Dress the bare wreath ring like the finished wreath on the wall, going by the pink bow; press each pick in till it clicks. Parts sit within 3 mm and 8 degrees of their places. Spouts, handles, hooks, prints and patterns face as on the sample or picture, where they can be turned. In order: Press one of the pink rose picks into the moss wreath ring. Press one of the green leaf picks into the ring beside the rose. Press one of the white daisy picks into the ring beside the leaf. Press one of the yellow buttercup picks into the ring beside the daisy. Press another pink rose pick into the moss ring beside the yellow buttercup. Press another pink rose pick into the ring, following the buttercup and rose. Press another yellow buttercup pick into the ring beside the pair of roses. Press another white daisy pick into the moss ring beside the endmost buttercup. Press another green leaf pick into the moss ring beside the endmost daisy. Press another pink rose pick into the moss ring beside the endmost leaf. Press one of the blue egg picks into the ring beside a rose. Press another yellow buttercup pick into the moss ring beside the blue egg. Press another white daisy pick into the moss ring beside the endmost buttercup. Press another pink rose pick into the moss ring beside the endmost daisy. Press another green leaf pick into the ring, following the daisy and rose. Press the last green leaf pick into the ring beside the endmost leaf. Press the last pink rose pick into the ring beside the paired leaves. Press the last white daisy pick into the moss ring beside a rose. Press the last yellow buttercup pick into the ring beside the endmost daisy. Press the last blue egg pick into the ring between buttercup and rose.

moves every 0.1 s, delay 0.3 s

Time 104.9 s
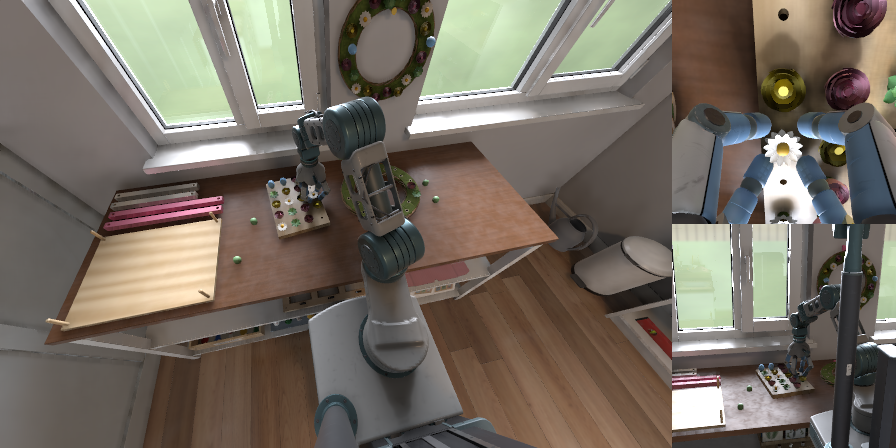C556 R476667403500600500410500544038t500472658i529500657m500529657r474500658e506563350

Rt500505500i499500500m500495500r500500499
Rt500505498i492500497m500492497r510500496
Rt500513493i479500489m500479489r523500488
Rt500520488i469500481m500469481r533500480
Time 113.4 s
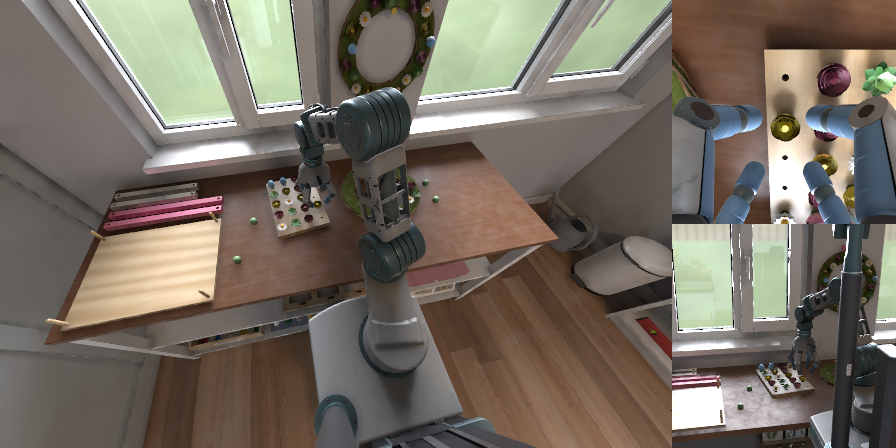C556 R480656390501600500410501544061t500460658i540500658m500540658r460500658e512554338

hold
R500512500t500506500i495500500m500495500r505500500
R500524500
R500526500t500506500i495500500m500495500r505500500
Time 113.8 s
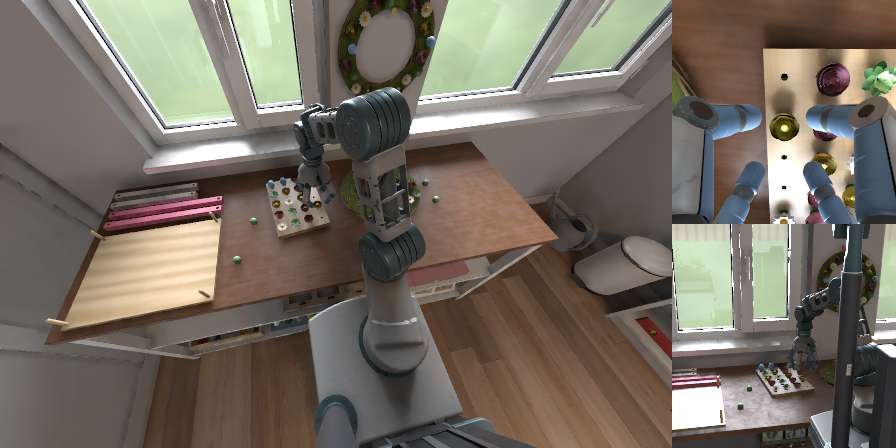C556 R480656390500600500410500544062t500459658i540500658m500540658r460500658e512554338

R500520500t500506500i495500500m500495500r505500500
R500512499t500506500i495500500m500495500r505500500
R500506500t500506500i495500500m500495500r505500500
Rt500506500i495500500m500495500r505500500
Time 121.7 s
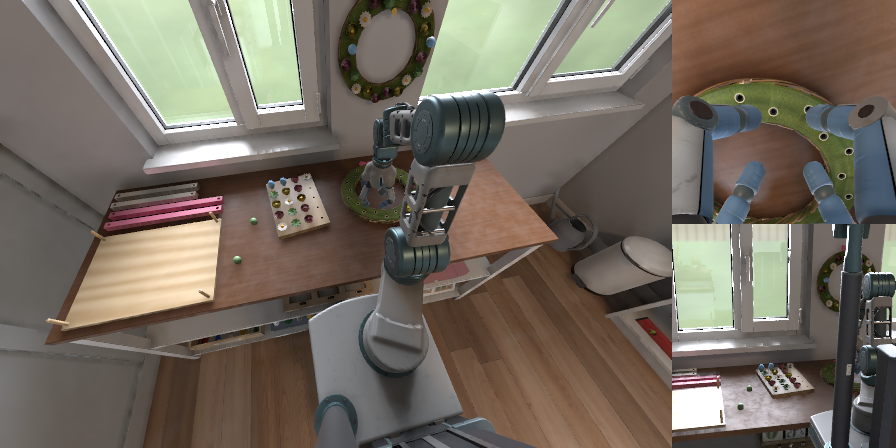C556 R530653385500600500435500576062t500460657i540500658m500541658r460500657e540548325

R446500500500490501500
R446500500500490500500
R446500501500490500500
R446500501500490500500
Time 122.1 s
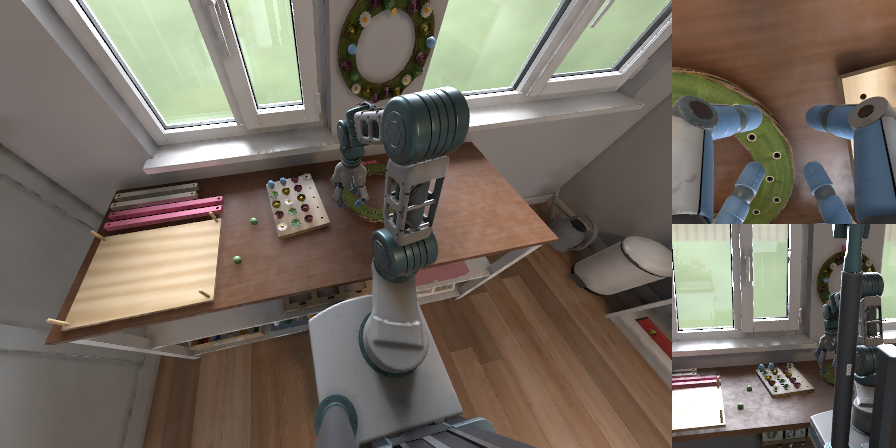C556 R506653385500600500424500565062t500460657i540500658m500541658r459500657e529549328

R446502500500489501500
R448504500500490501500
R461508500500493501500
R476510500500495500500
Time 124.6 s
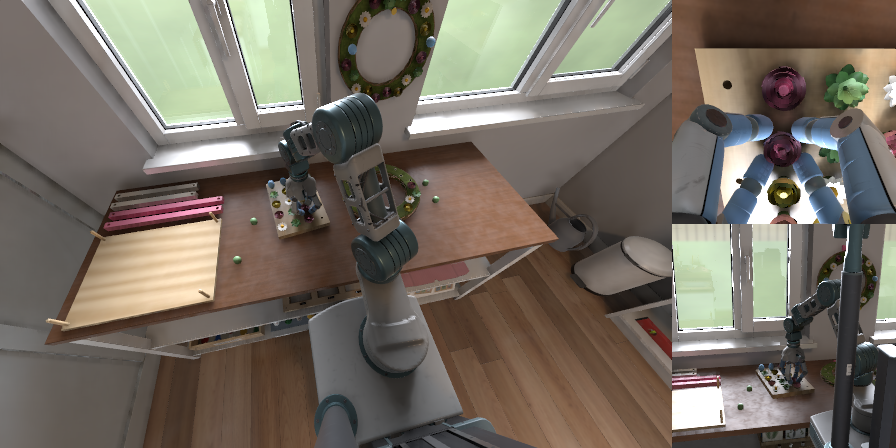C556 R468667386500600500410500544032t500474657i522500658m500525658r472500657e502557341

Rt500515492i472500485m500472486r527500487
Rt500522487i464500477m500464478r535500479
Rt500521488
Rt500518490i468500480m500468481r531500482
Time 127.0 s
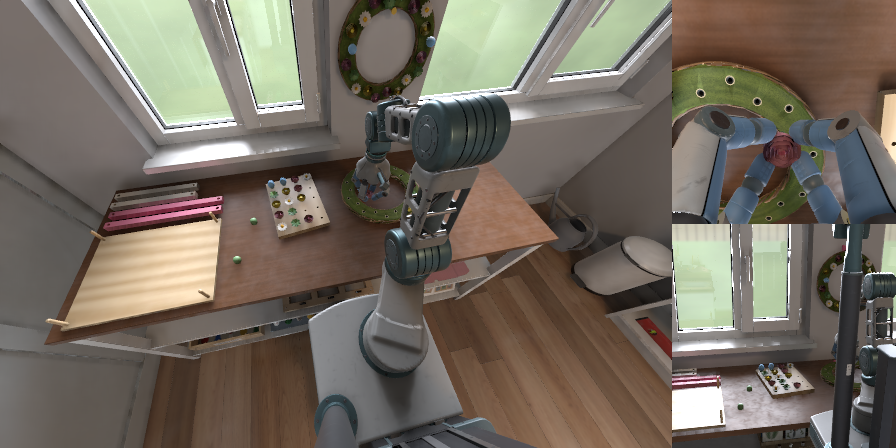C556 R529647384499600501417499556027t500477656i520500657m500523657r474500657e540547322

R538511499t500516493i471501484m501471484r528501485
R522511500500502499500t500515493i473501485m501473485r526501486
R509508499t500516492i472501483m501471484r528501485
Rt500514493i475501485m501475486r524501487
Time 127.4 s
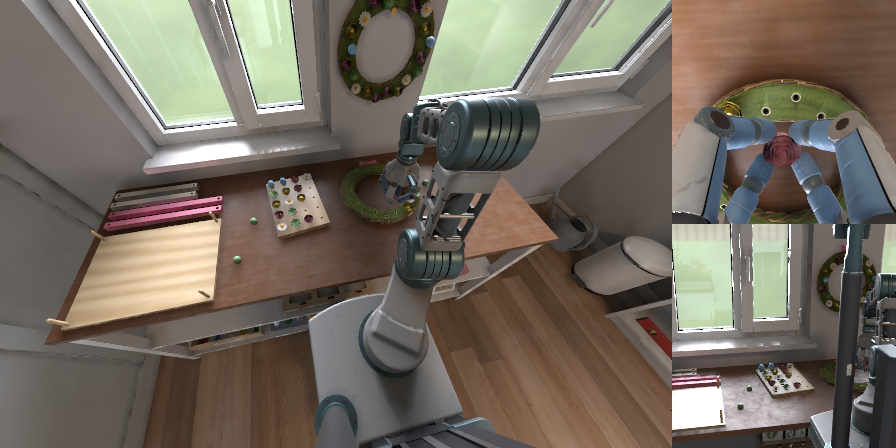C556 R553650383499600500420499560027t500477656i520500657m500523657r474500657e550548322

R500500500i475501486m501475486r524501487
Ri475501486m501475486r525501487
Ri475501486m501474486r525501487
Ri475501486m501474486r525501487
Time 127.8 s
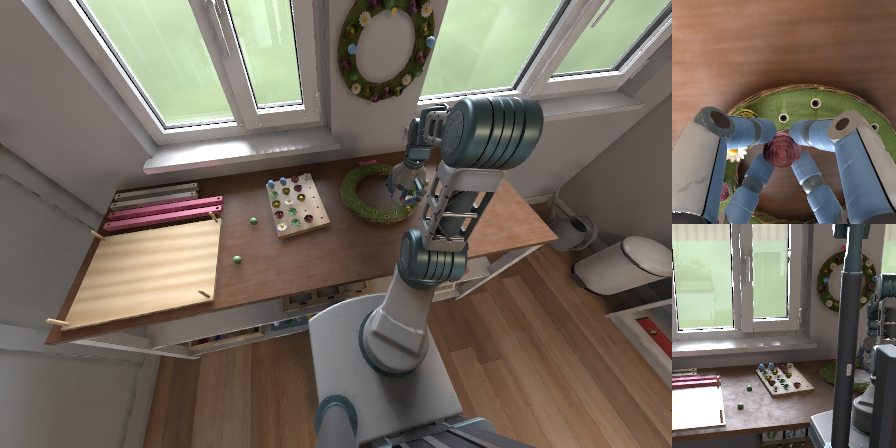C556 R556652383500600500421500561027t500477656i520500657m500523657r474500657e551548323

R500506500i475501486m501474486r525501487
R499518500i475501486m501474486r525501487
R499524501t500513494i475501486m502474486r525501487
R499521501t500515493i473501485m502473485r526501486
R500516500t500517491i470501482m502470482r529501483
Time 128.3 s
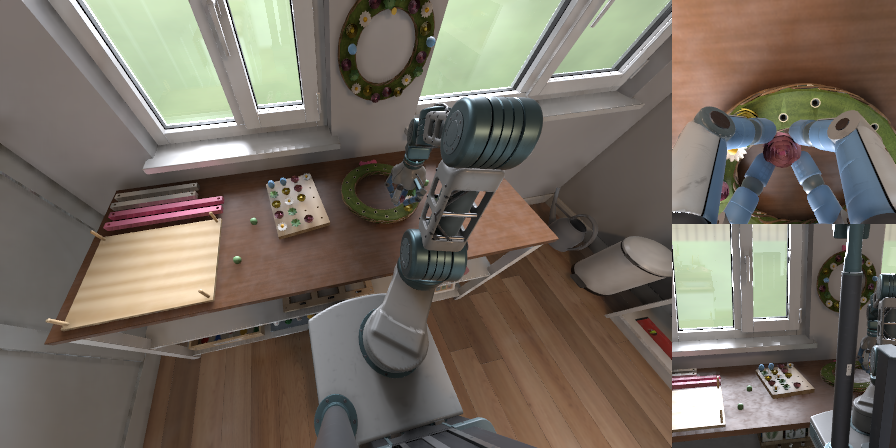C556 R555653383500600500421500561027t500477656i520500657m500523657r474500657e551548323

R500513499t500516493i472501484m502471484r528501485
R500513499t500513494i475501486m502475486r525501487
R500514500i475501486m502475486r525501487
R500514501i475501486m502474486r525501487
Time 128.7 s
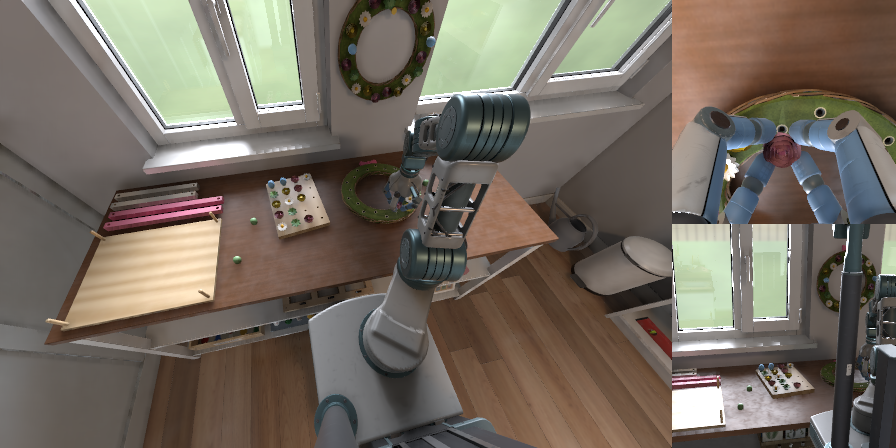C556 R555663383500600500421500561027t500477656i520500657m500523657r475500657e551550330

R500513500i475501486m502475486r524501487
R500514501t500516492i471500483m500472484r527500485
Rt500518490i468500480m500469481r530500483
Rt500520489i466500478m500466479r533500481
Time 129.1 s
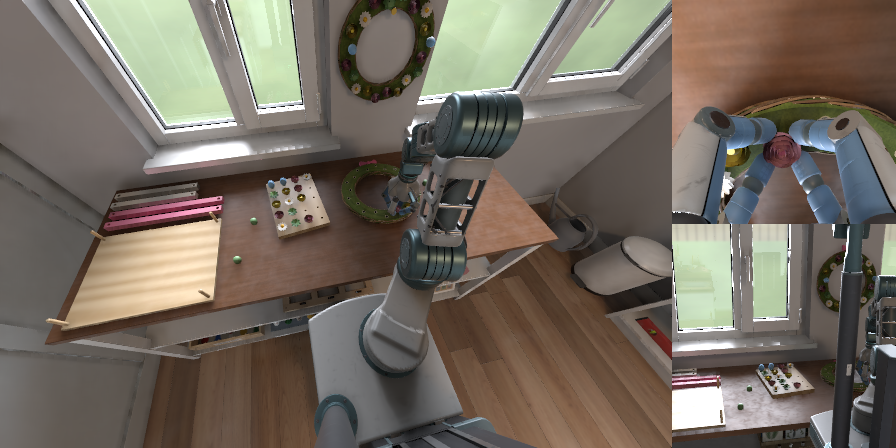C556 R555667384500600500421500561027t500477656i520500657m500523657r475500657e551551332

hold
Rt500520490
R500508501i466500478
R500499500
R500494500
hold
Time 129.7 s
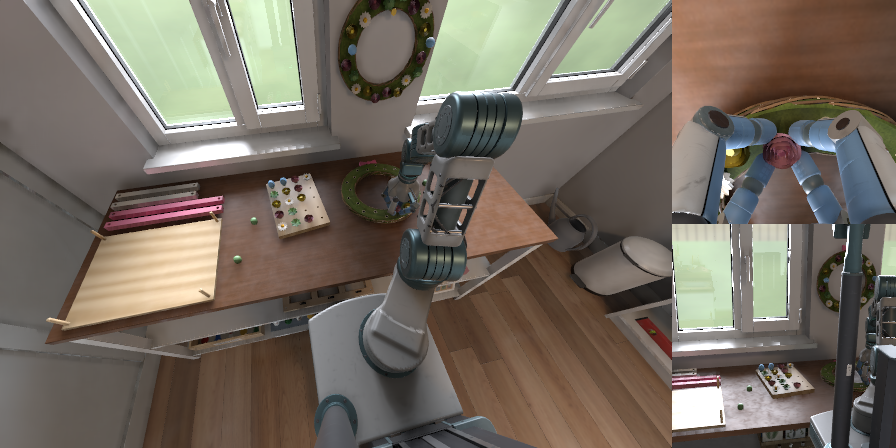C556 R555667384500600501421499561026t500477655i520500657m500522657r475500656e551551333

hold
hold
R500500500t500515492i473500484m500473485r526500486
R500501500t500505498i490500496m500490496r509500496
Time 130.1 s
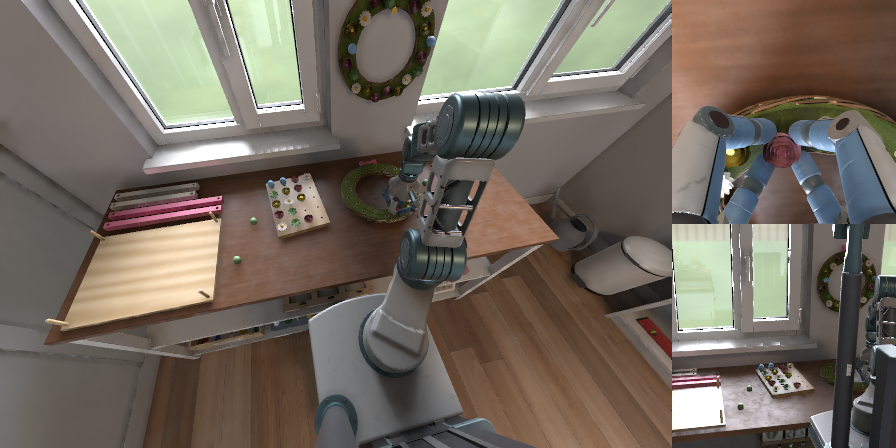C556 R555665383500600500421500561026t500477655i520500657m500522657r475500656e551551331

R500496500t500499500i501500500m500501500r499500500
R500487500t500497500i503500500m500503500r497500500
R496476499t500495500i505500500m500505500r495500500
R490470498500499500500t500484501i520500499m500517499r485500500
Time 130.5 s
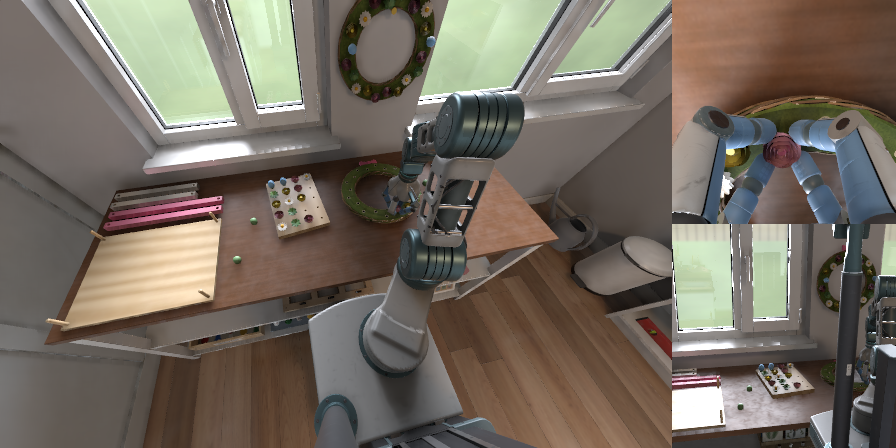C556 R555666383500600500421500561027t500477656i520500657m500523657r474500656e551551331

R474474497500498500500t500487502i518500500m500515500r489500501
R459482495500497500500t500491501i513500500
R450491493499497500500r498500500
R449497493499497500500t500499500m500501500
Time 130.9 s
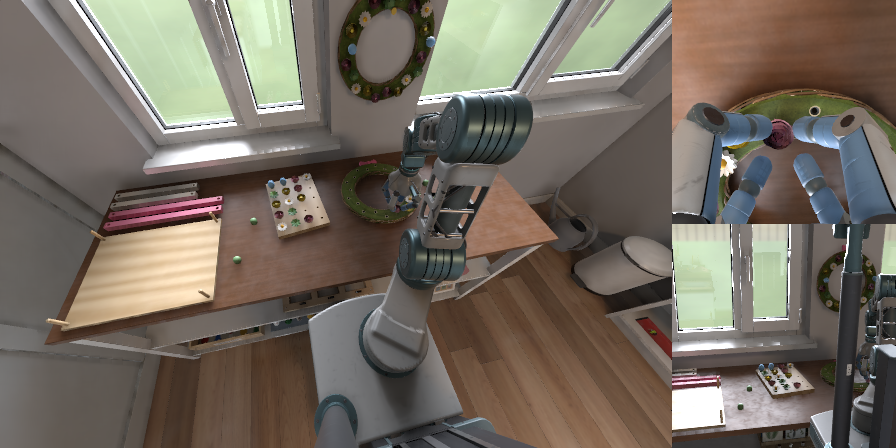C556 R552656383500600501420500560049t500465657i532500658m500534657r464500657e548548323

R449501493500496500500t500499500r499500500
R448501493500496500500
R448500493500496501500
R448500493500496501500
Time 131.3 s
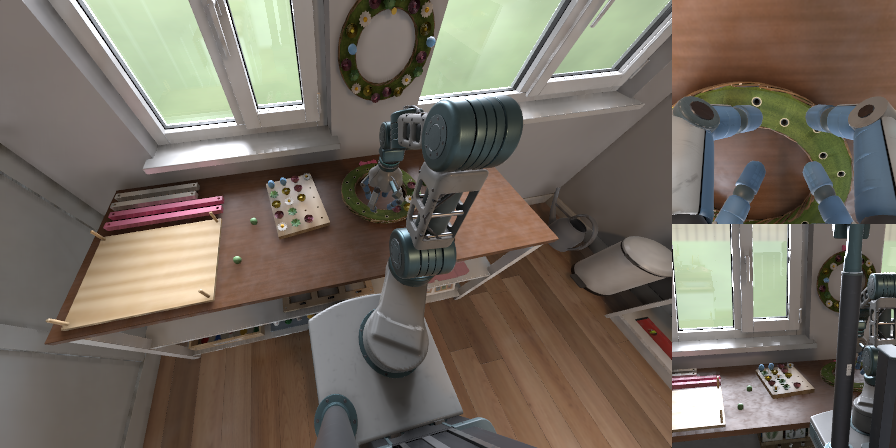C556 R531652380500600500418500557061t500460657i540500658m500540657r460500657e540547321

R448500493500496501500
R448500493500497500500
R449500493500497500500
R449500493500496500500
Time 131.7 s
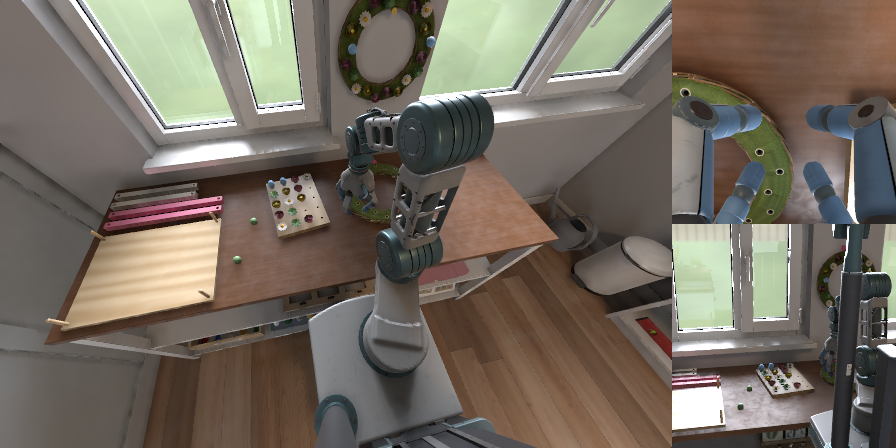C556 R512653378500600501415500552062t500460657i540500658m500540657r460500657e533547321

R449502494500496501500
R451505493500497501500
R463508495500498500500
R477509497500498500500
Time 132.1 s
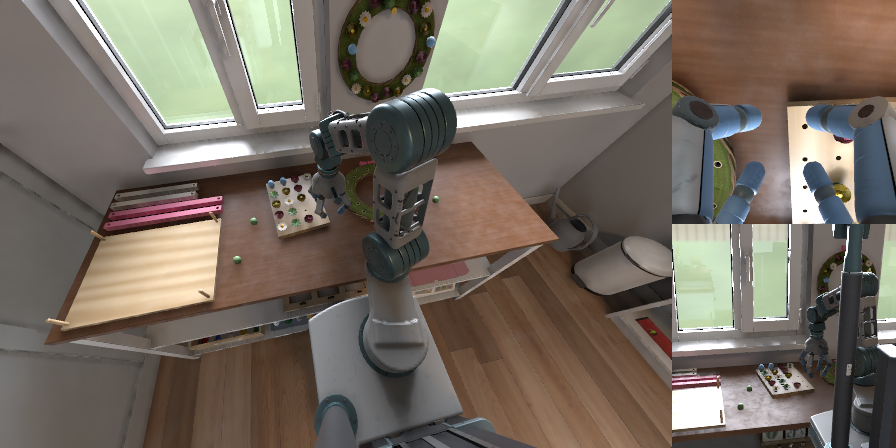C556 R490652375500600501412500548062t500460657i540500658m500540657r460500657e522548324

R490506499
hold
hold
hold
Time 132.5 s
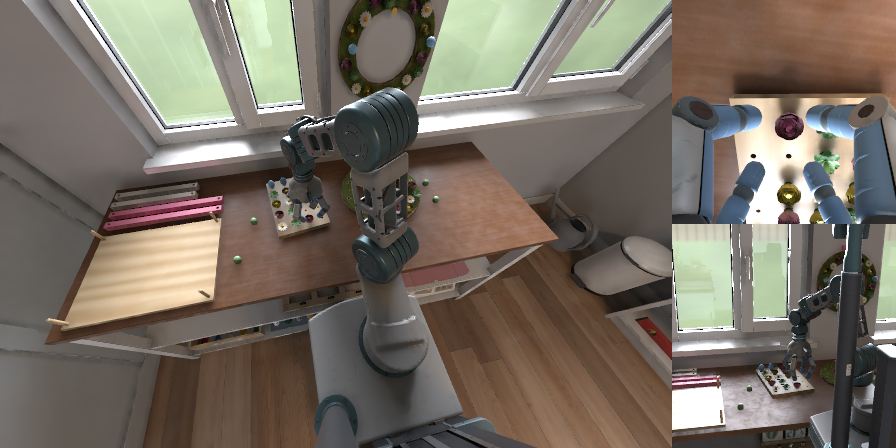C556 R474655373501600500410501545062t500460657i540500658m500540657r460500657e511549327

hold
hold
R501513500t500505500i495500500m500495500r504500500
R500525500
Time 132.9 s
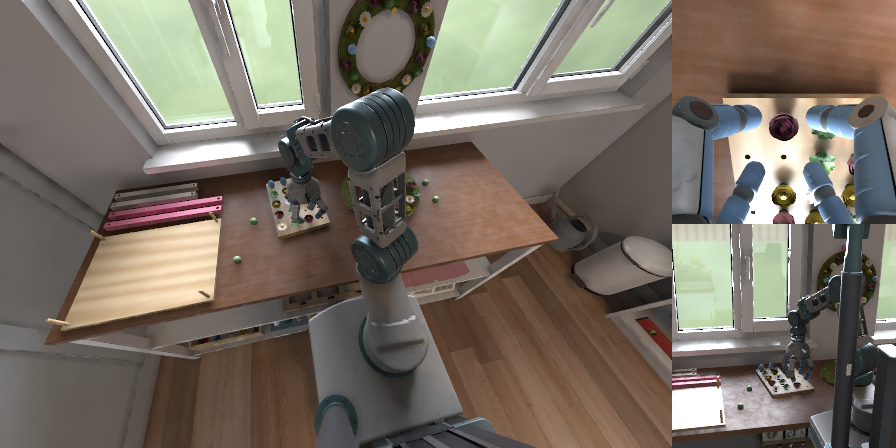C556 R473656373500600500410500544062t500460657i540500658m500540657r460500657e511550327

R500526501i495500500r505500500
R500519500t500505500i495500500m500495500r504500500
R501511499i495500500m500495500r504500500
R500505500t500505500i495500500m500495500r504500500
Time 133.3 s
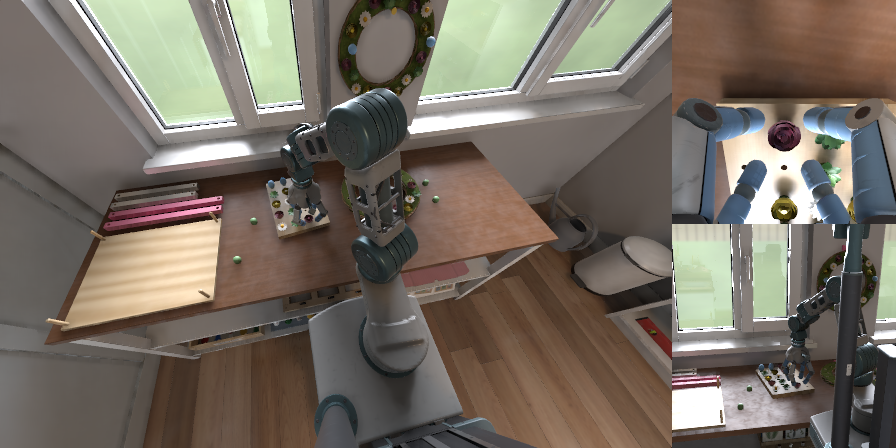C556 R473664373500600500410500544053t500464657i536500658m500536657r464500657e508551331

Rt500505500i495500500m500495500r504500500
Rt500505500i495500500m500495500r504500500
R500500500t500505500i495500500m500495500r504500500
Rt500505500i495500500m500495500r504500500
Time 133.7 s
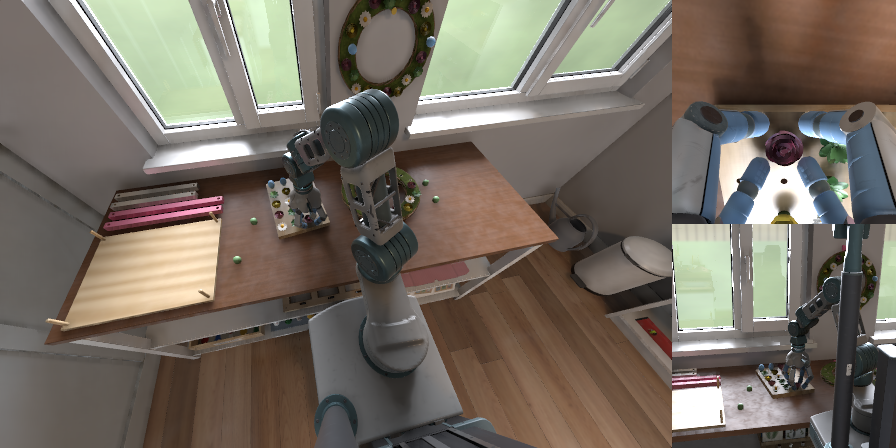C556 R473667373500600500410500544042t500470657i530500658m500531657r468500657e506552333

Rt500505500i495500500m500495500r504500500
Rt500505500i495500500m500495500r504500500
Rt500499500i498500500m500501500r504500500
Rt500504498i493500497m500493497r505500498
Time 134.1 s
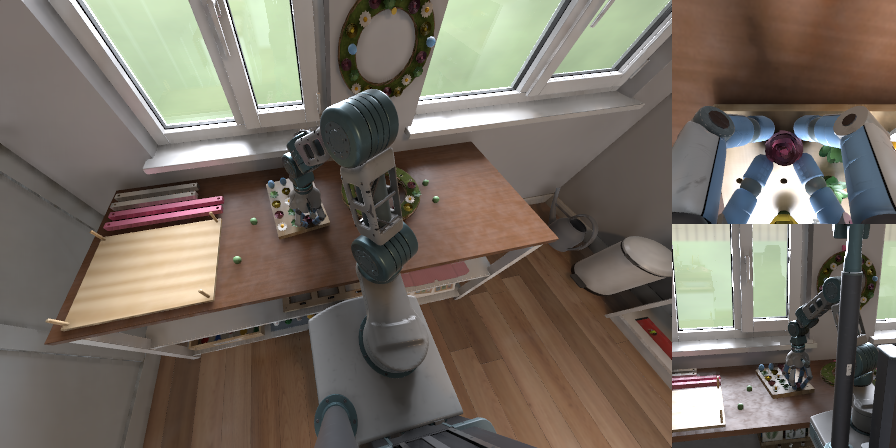C556 R473667373500600500410500544030t500476658i524500658m500525658r473500657e506552333

Rt500513493i480500490m500480490r518500491
Rt500522489i469500481m500468482r529500483
Rt500521489i469500481m500468481r529500483
Rt500516493i476500487m500475487r522500489
hold
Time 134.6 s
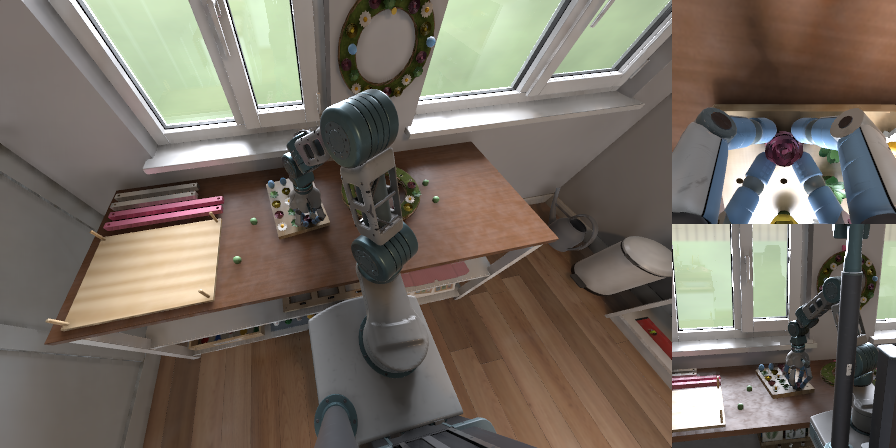C556 R473667373500600500410500544027t500478656i522500657m500524657r476500656e506552333

hold
R500489500
R501477500
R506467500
R514464501500499500500t500517491i474500485m500473485r524500487
R528467502500497500500t500519490i471500483m500470483r527500485
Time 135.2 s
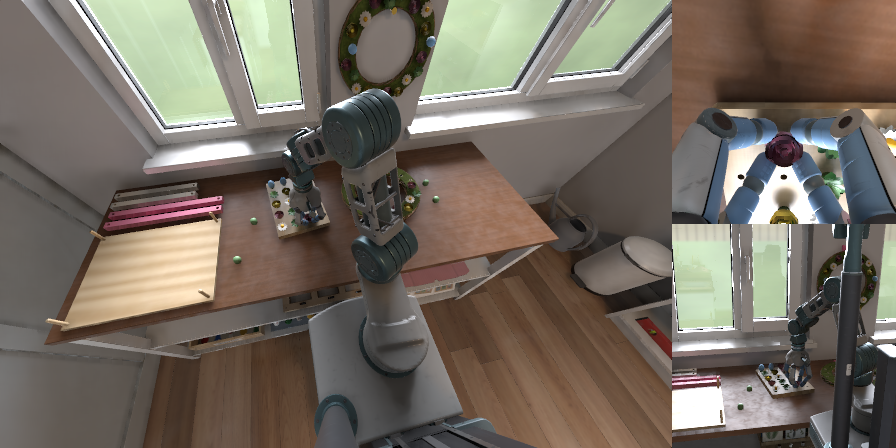C556 R473662373500600500410500544027t500478657i522500657m500524657r476500656e508551330

R541474503499496500500t500521488i468500480m500467480r530500482e536494486
R549485503499496500500t500522488i467500479m500466479r532500481
R552494504499496500500
R553499504500495500500
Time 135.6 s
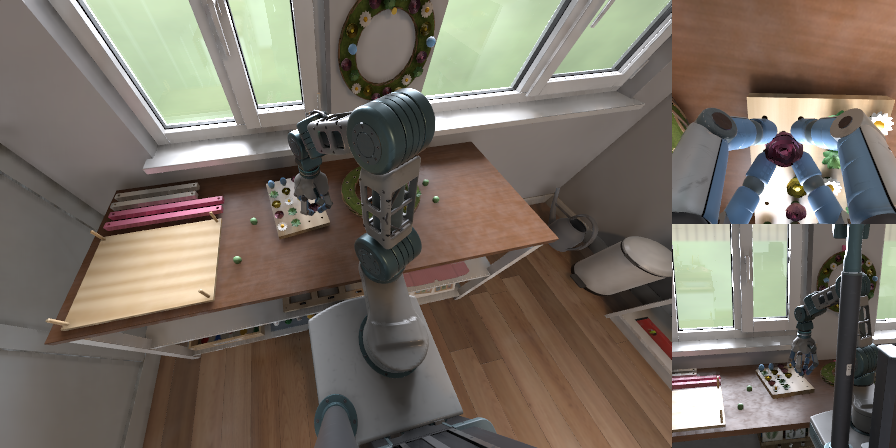C556 R484649374500600501409499541026t500478656i522500657m500523657r476500656e521548323

R554500504500495499500
R554500503500495499500
R552500504500496499500
R553500504500496500500
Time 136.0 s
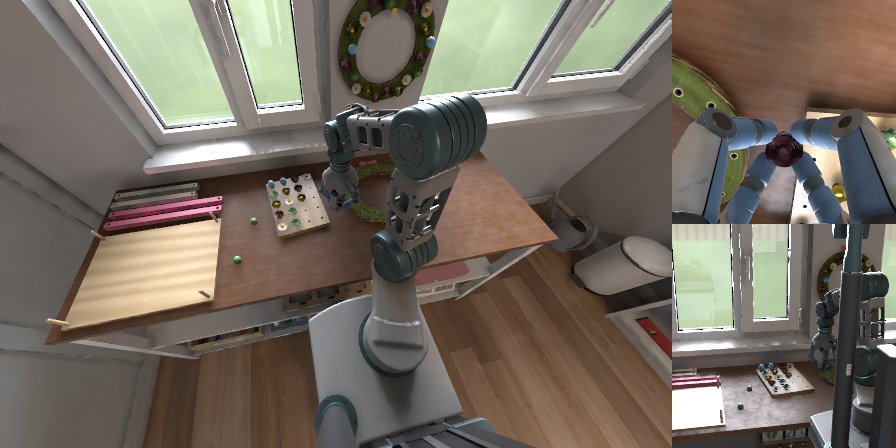C556 R506647375499600500406499535026t500478656i522500657m500523657r476500656e534547318

R554501504500496500500
R553504504500495500500
R549507503500495499500
R537511503500497499500
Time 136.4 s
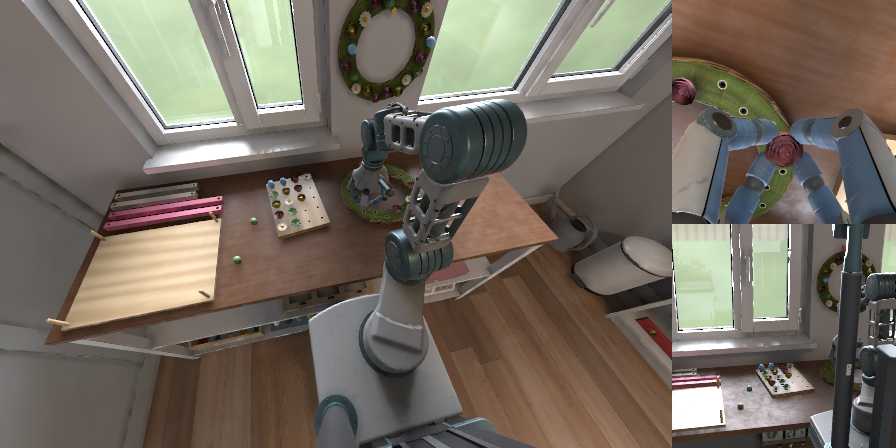C556 R527647376499600500404499529026t500478656i522500657m500523657r476500656e541546315

R522512502
R509508501t500519490i470500481m500469481r528500483
Rt500515493i476500487m500475487r522500489
R500500500500499500500
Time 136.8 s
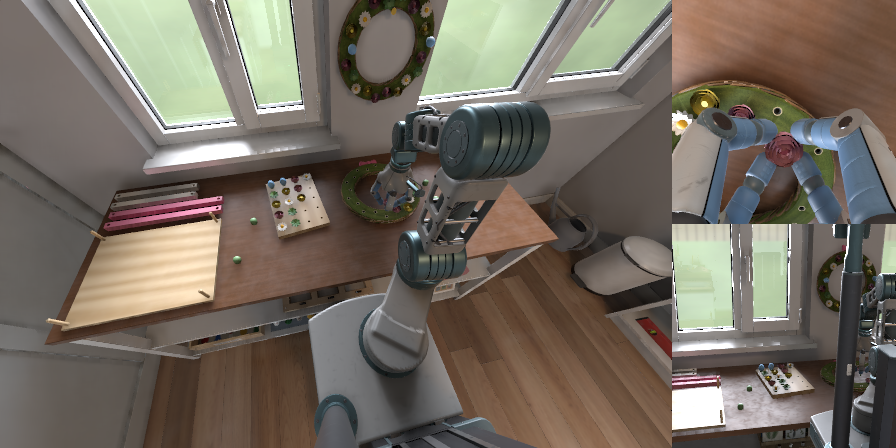C556 R545651377499600500403499524026t500478656i522500657m500523657r476500656e548547316

hold
hold
R500511499
R500522499
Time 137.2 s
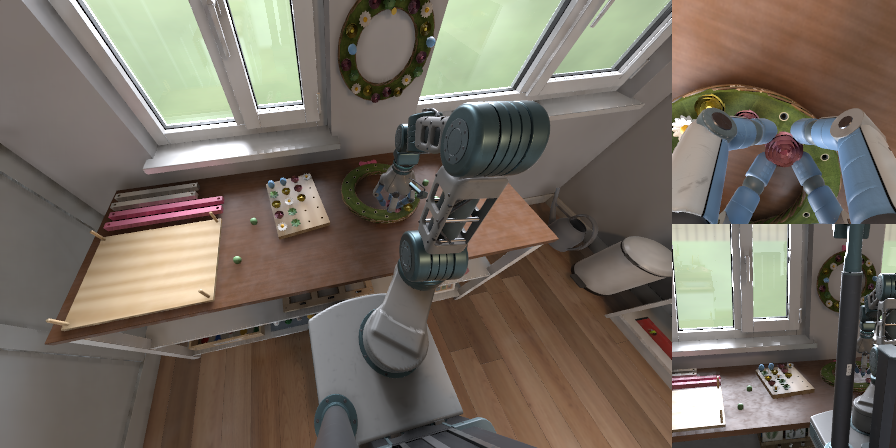C556 R546652377499600500403500523027t500478657i522500657m500524657r476500656e549547318

R500524499
R500518500t500517491i473500484m501471484r526500486
R500515499t500520490i469500481m501468481r529500483
R500514500t500518491i471500483m501470483r527500485
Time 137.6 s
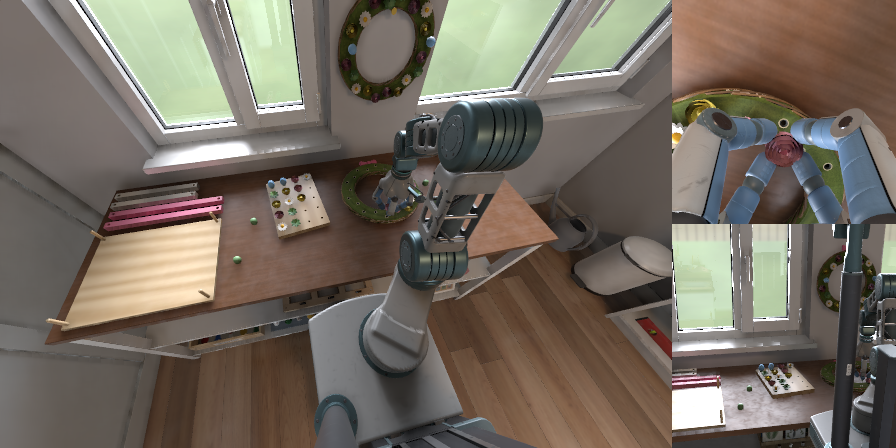C556 R546658377499600500403500523027t500478657i522500657m500524657r476500656e549548320

R500514500t500515493i476500487m501475486r522500488
R500514500
R500513500
R500513500t500517491i474500485m500474486r524500487
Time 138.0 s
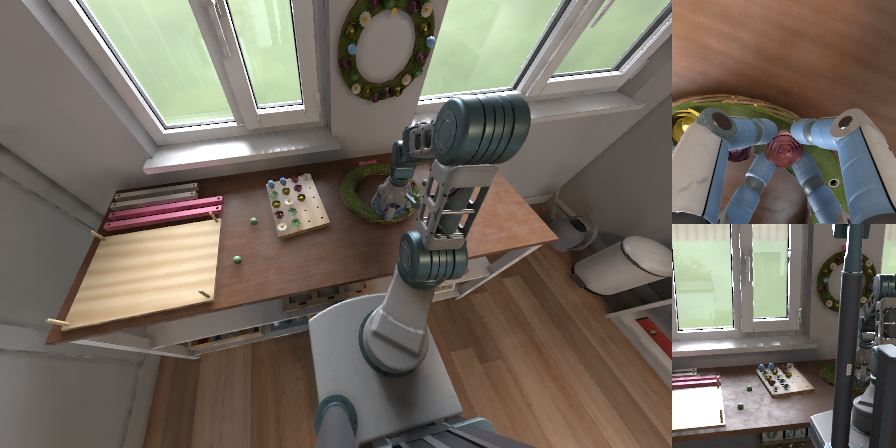C556 R546665377499600500403500523027t500478656i522500657m500523657r476500656e549549325

R500514500t500519490i471500483m500471484r527500485
Rt500521489i468500481m500468481r530500483
Rt500522489i467500480m500467480r531500482
hold
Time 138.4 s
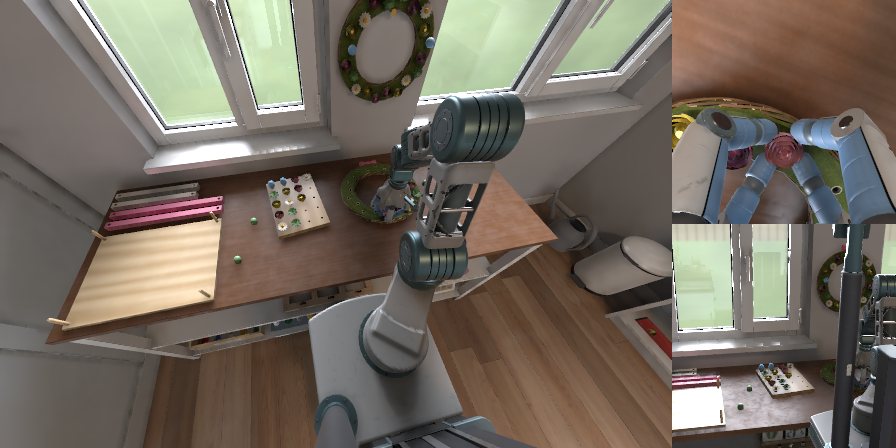C556 R546667378499600501403499523026t500478656i522500656m500523656r477500656e549550329

hold
R500504499
R500496499
R500495499
R500495500
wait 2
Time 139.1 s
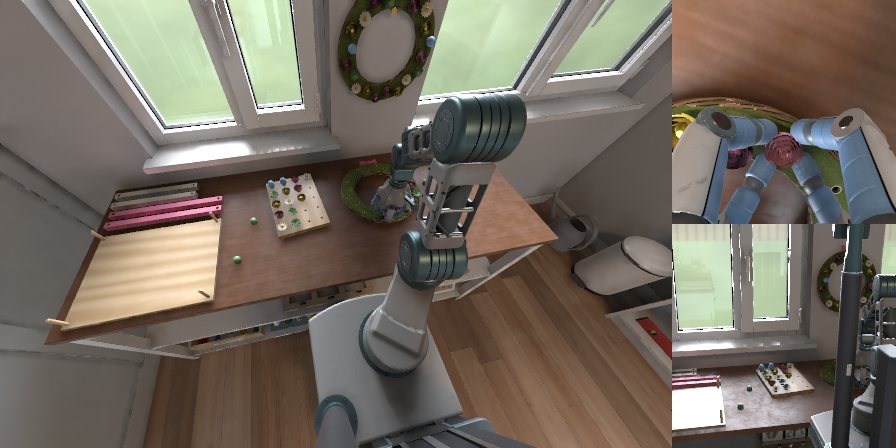C556 R546666377499600500403499523026t500478656i522500657m500523656r476500656e549549326

R500501500t500517492i474500486m500474486r525500487
R500502500t500506497i491500496m500491496r509500496
R500496500t500499500i501500500m500501500r499500500
R500486500t500497500i503500500m500503500r497500500
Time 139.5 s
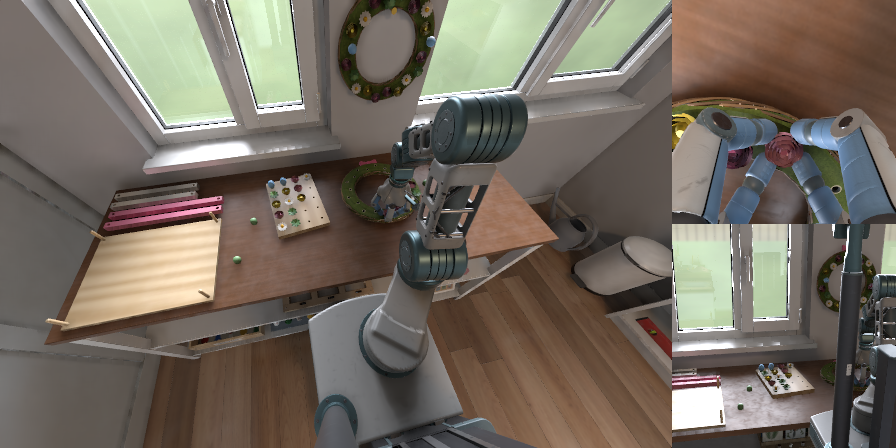C556 R546666377499600500403500523026t500478656i522500657m500523656r476500656e549549327

R496476501t500495500i505500500m500505500r495500500
R489470503500501500500t500484500i517500500m500516500r484500500
R474474506500502500500i515500500m500514500r487500501
R459482510500504500500m500510500
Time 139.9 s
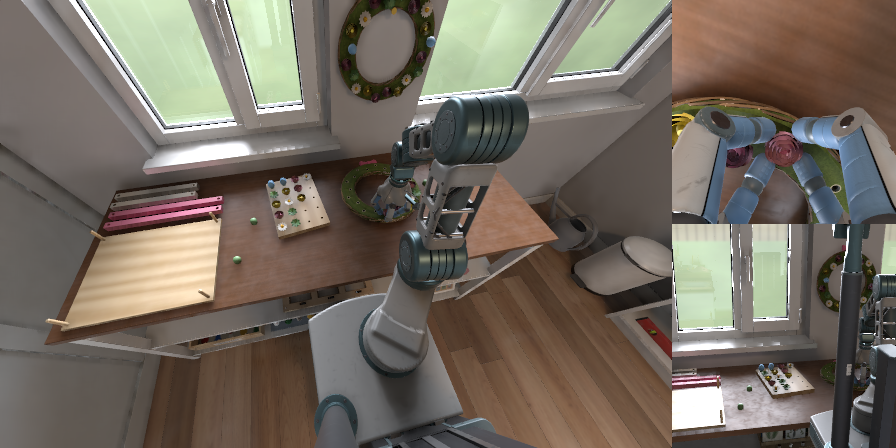C556 R546663377499600500403500523032t500475657i524500657m500526657r474500657e549548323

R450491513500504500500
R448498513499504500500
R449501513500504500500r499500500
R448501513500504500500
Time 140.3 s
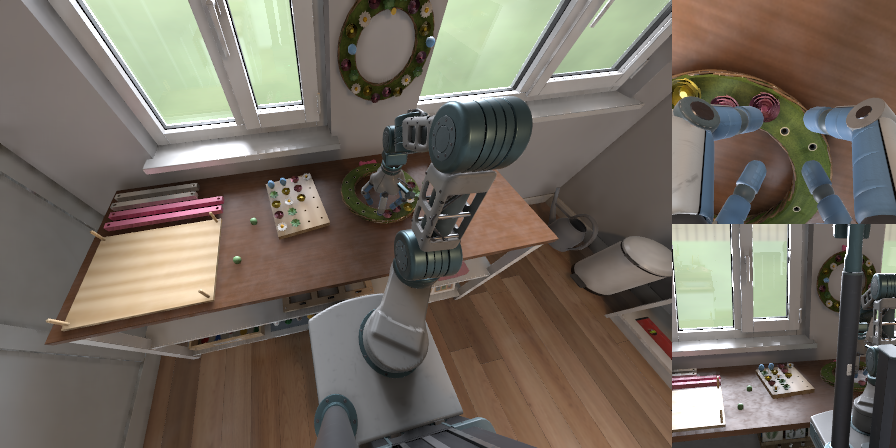C556 R536653380499600500403499526060t500460657i539500657m500539657r461500657e544547321

R448500513500504500500
R449500513500504500500
R449500513500504501500
R448500513500504501500
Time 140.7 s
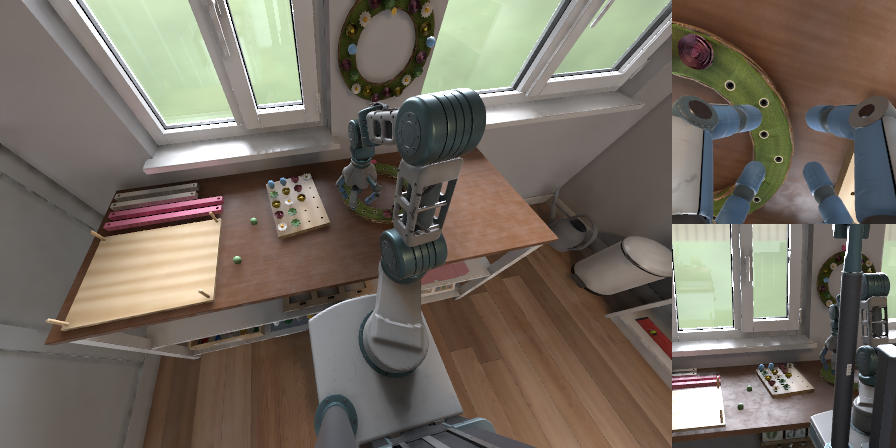C556 R514653386500600500405500532062t500460657i540500657m500540657r460500657e533549328

R448500513501504500500
R448501513501504500500
R449502513501504501500
R452504513500503501500
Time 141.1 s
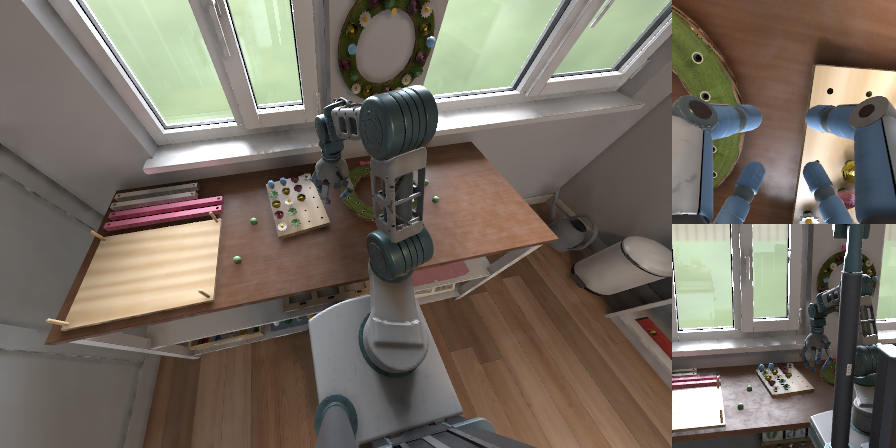C556 R489652392500600499408500538062t500460657i540500657m500540657r460500657e516553337

R463508509500502500500
R477510506
R490506503501501501500
R498502501
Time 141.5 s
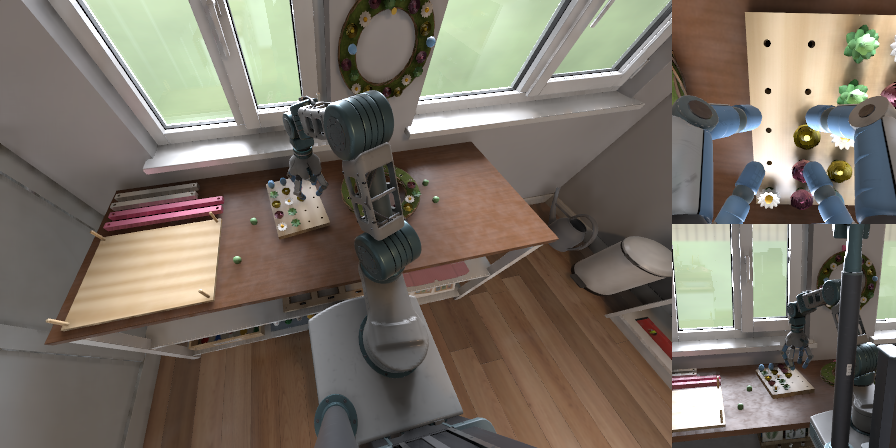C556 R468654398500600499410500543062t500460657i540500657m500540657r460500657e502559344

hold
hold
R500513500t500504500i496500500m500496500r505500500
R500524500
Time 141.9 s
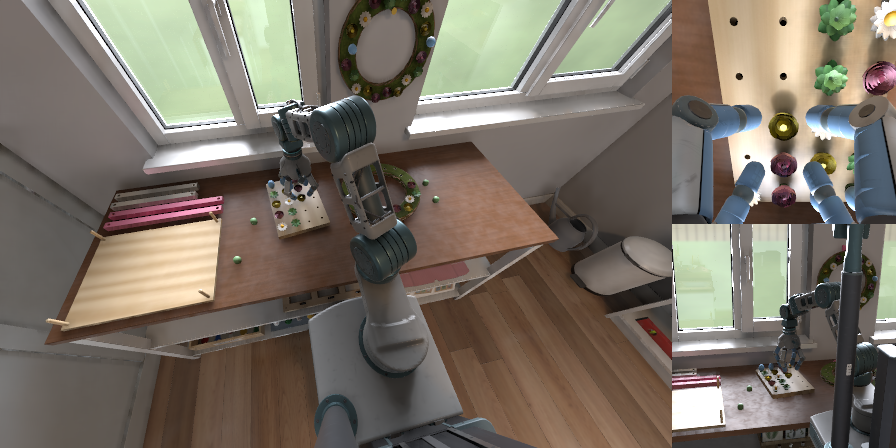C556 R464656399500600500410500544062t500460657i540500657m500540657r460500657e501560345

R500526500i496500500m500496500
R500520500t500503500i496500500m500496500r505500500
R501512499t500503500i496500500m500496500r505500500
R501505500t500503500i496500500m500496500
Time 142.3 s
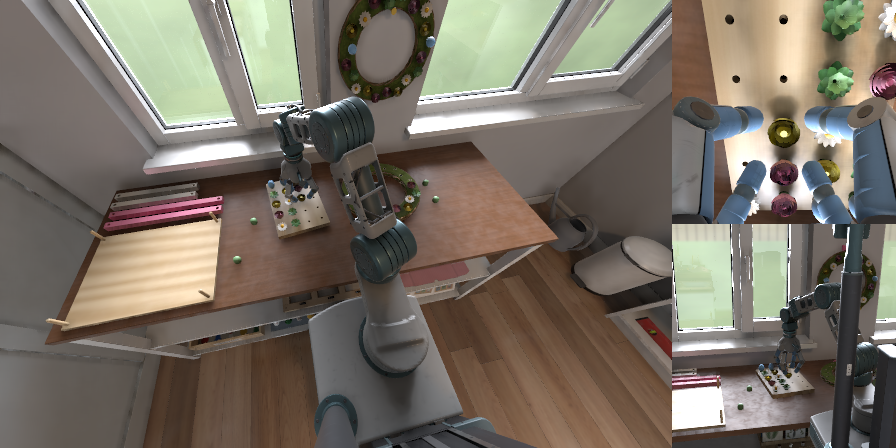C556 R464661399500600500410500544056t500462657i538500657m500538657r463500657e500562347

R500501500t500503500i496500500m500496500r505500500
Rt500503500i496500500m500496500r505500500
Rt500503500i496500500m500496500
Rt500503500i496500500m500496500r505500500
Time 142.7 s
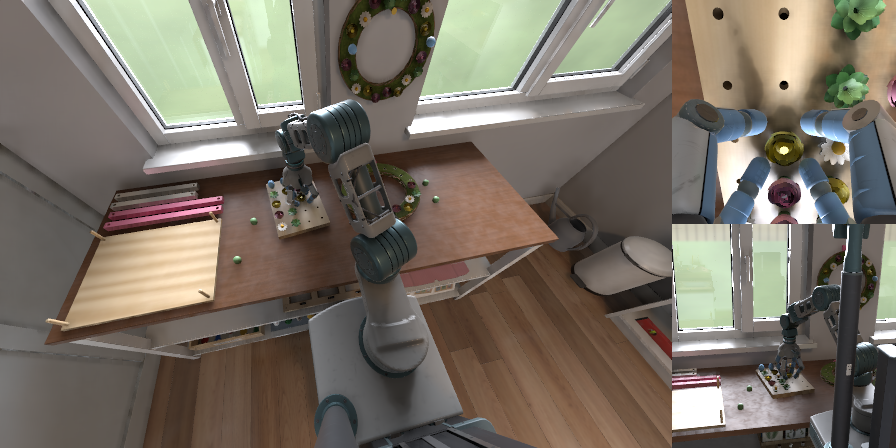C556 R464667399500600500410500544048t500466657i533500657m500533657r468500657e499564348

Rt500503500i496500500m500496500r505500500
Rt500503500i496500500m500496500r505500500
Rt500498500i496500500m500496500r505500500
Rt500497501i499500500m500496500r500500501
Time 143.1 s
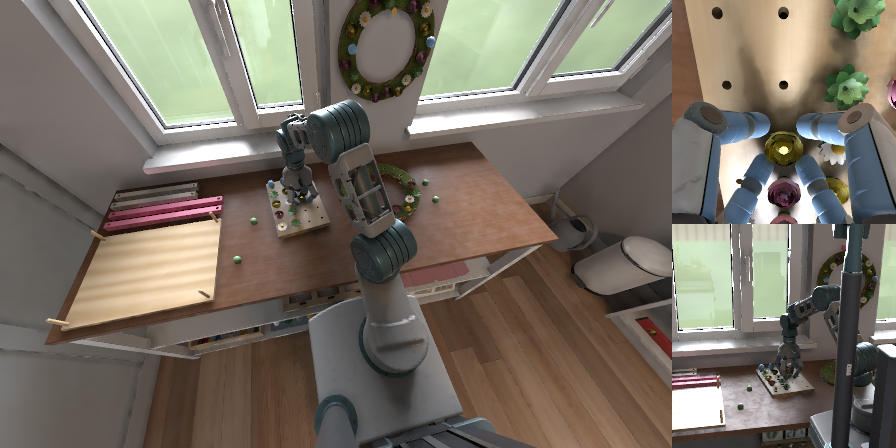C556 R464667399500600500410500544039t500470657i528500657m500528657r474500657e498564348

Ri501500500m500496500r499500500
Rt500505499i492500497m500493497r509500496
Rt500514494i479500490m500481490r522500489
Rt500522490i468500482m500471482r532500481
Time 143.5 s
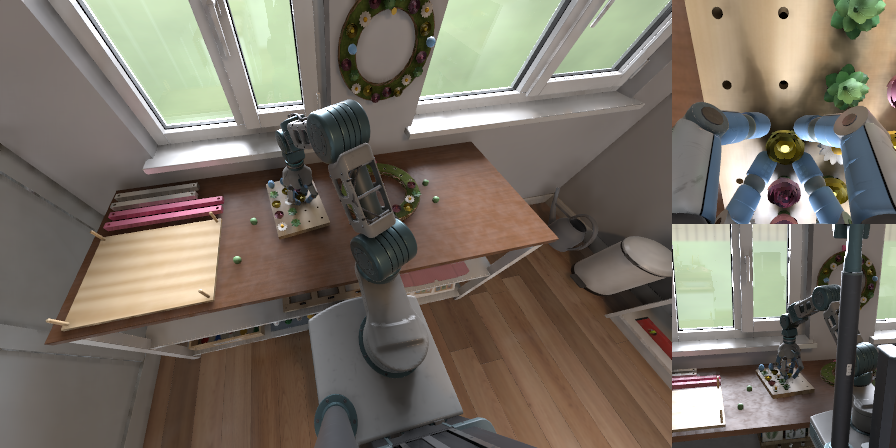C556 R464667399500600500410500544037t500469657i526500658m500525658r476500658e498564348

Rt500519490i466500479m500469480r534500478
Rr534500478
R500498500
R501489500t500517492
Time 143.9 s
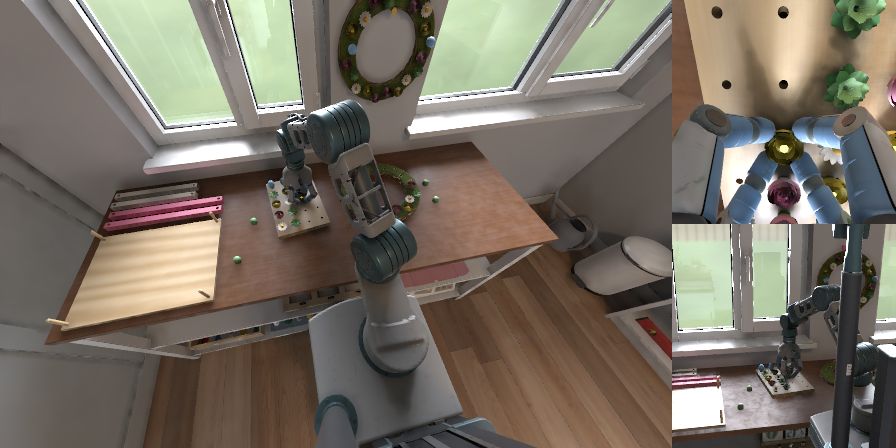C556 R464667399500600500410500544027t500476655i524500657m500522656r479500657e498564348

R501477499
R506467498500502500500
R513463497500504500500
R528467495500509500500
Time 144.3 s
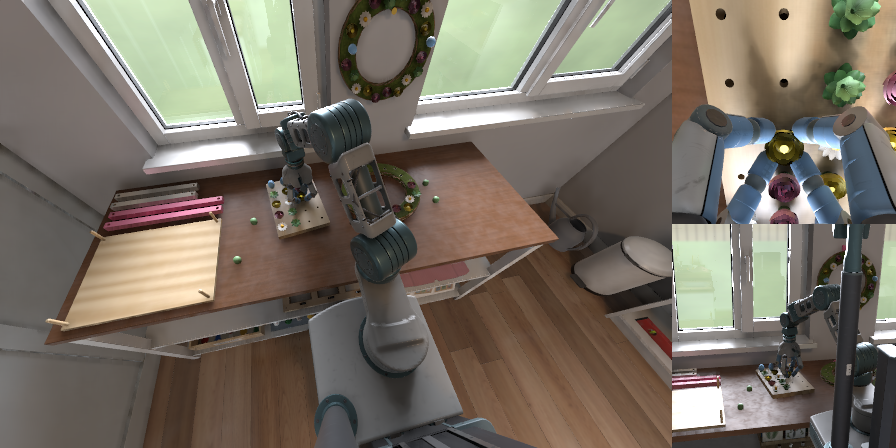C556 R464664399500600500410500544027t500476655i524500656m500522656r479500657e499563348

R541474492499513500500
R549485490499516500500
R551494489499517499500
R552499489500517499500
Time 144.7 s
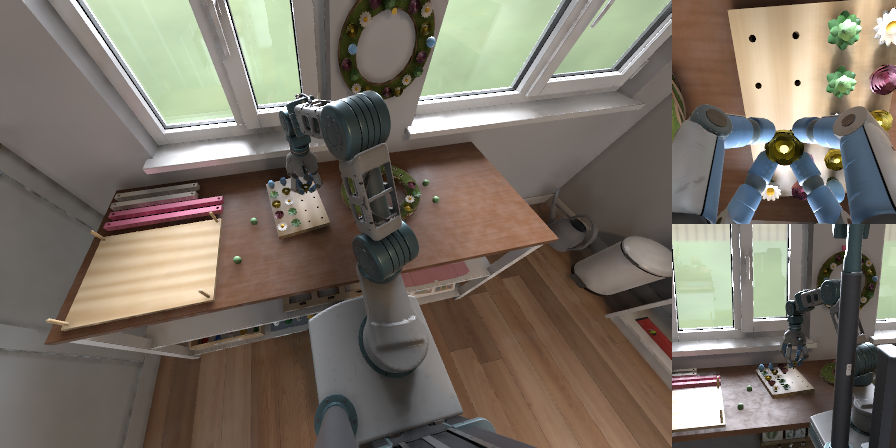C556 R472650397499600501415499553027t500476655i524500656m500522656r479500657e506557342

R553500489500517500500e533492484
R553500489499517500500
R553500489499517500500
R552500489499517499500
